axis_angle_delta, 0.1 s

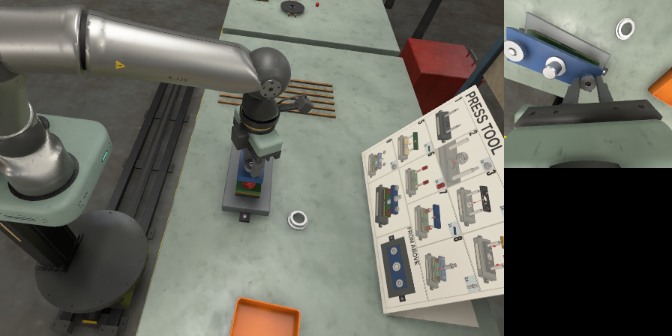R 570 -37 131, 0 0 -100, 50 -87 0, 31. Base. Camera 558 -448 649, 2 61 -79, 99 9 9

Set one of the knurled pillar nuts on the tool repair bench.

position: 0.0 0.0 0.0; rotation: 0.00 0.00 1.00 29.5; gripper: 0.0
base: 0.0 0.0 0.0
